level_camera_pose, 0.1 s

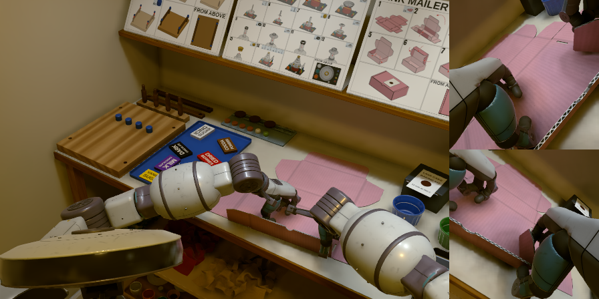R 284 992 974, 1 100 0, 47 -1 88, 26, tips 24 26 133, 25 90 135, 8 54 93. L 163 1030 1114, 2 100 1, -76 2 -65, 25, tips 24 -27 133, 25 -90 135, 8 -54 93. Base. Camera 1852, 0 57 82, 100 0 0
R571748493501600500547499588026t500500500i500500500m500500500 L541757528502600501424502435025t500500500i500500500m500500500 B500500500

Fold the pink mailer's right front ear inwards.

R571749494501600500547500588020t500505500i500496501 L541763528500600500424500436031t502502503i499494504
